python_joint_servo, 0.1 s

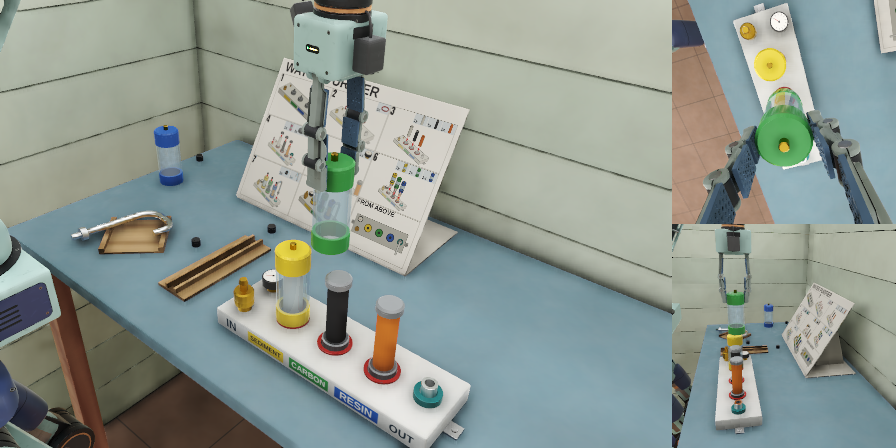R joints 9 26 -54 86 21 80 -153, 361 -362 1153, 0 1 -100, 100 -1 -1, 51. Torso joints 378. Base. Camera -163 -768 1471, 68 52 -52, 63 -78 4
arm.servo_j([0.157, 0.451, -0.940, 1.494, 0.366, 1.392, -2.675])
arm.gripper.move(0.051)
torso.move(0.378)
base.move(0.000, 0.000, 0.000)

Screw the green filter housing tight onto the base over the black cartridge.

arm.servo_j([0.220, 0.484, -0.916, 1.511, 0.391, 1.340, -2.735])
arm.gripper.move(0.040)
